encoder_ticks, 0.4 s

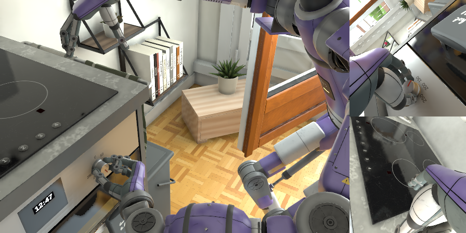R joints 130 26 -64 96 -119 101 -120, 595 -58 999, 0 0 -100, 100 0 0, 96, tips 15 -12 123, 21 106 124, 4 106 125, -13 107 122. L joints 82 42 -57 72 -31 58 -14, 621 83 777, 71 -70 0, 70 70 15, 22, tips 14 -29 124, 24 -66 125, 6 -66 125, -10 -43 56. Torso joints 261. Camera 584 650 1330, -17 -78 -60, -97 22 -1
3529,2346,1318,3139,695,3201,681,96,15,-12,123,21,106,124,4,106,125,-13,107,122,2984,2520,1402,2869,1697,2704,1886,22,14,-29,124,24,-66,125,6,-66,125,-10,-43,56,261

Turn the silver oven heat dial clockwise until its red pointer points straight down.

3529,2347,1318,3138,694,3200,680,96,15,-12,123,21,106,124,4,106,125,-13,107,122,3020,2567,1355,2971,1552,2599,1849,7,16,-59,112,21,-52,120,6,-52,119,-10,-42,57,261
